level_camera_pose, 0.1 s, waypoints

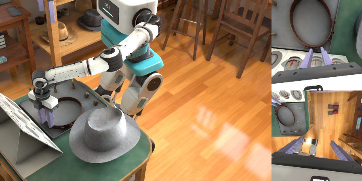R -389 808 1465, 0 100 0, -56 0 83, 128. L -328 1113 1018, 0 100 0, 86 0 -51, 36. Base. Camera 1164, 5 66 75, 100 -7 0
R403702616500600500444500583128 L418778505500600500586500449036 B500500500

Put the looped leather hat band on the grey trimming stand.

L418784505500600500586500449036
